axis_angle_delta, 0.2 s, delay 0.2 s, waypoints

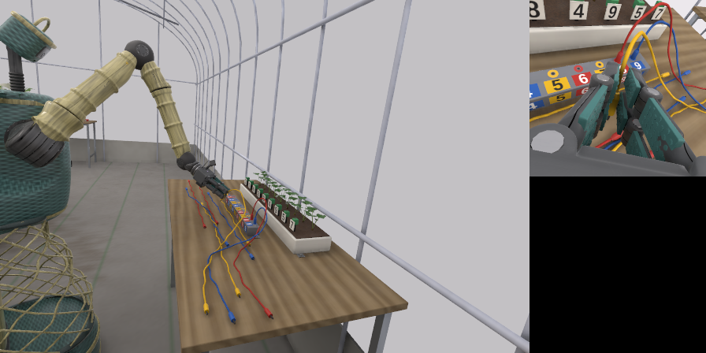R 679 -493 135, 37 -79 -48, -89 -46 7, 10. Base. Camera -38 -1442 498, 70 68 -23, 71 -69 10

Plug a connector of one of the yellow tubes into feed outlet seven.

position: 3.6 -4.9 -1.0; rotation: -0.62 -0.54 0.56 18.8; gripper: 0.6
base: -0.1 0.0 0.0
